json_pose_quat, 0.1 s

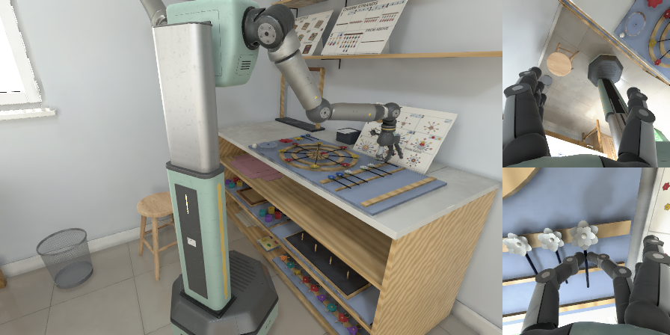R 529 -596 855, 9 -5 -99, 86 -51 10, 1, tips 0 -11 145, 23 88 140, 0 8 146, -23 87 141. L 410 329 1315, 0 0 -100, 0 -100 0, 126, tips 0 76 145, 23 -74 147, 0 -74 147, -23 -74 147. Base. Camera -786 -691 1308, 78 50 -38, 54 -84 -2
{"right": {"position": [0.529, -0.596, 0.855], "rotation": [0.045, 0.867, 0.495, 0.026], "gripper": 0.001, "thumb": [0.000, -0.011, 0.145], "index": [0.023, 0.088, 0.140], "middle": [0.000, 0.008, 0.146], "ring": [-0.023, 0.087, 0.141]}, "left": {"position": [0.410, 0.329, 1.315], "rotation": [0.001, -1.000, 0.000, 0.001], "gripper": 0.126, "thumb": [0.000, 0.076, 0.145], "index": [0.023, -0.074, 0.147], "middle": [0.000, -0.074, 0.147], "ring": [-0.023, -0.074, 0.147]}, "base": [0.000, 0.000, 0.000]}

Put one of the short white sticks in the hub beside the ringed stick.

{"right": {"position": [0.541, -0.561, 0.865], "rotation": [0.046, 0.896, 0.441, 0.023], "gripper": 0.000, "thumb": [0.000, -0.006, 0.143], "index": [0.023, 0.084, 0.142], "middle": [0.000, 0.000, 0.142], "ring": [-0.023, 0.084, 0.142]}}
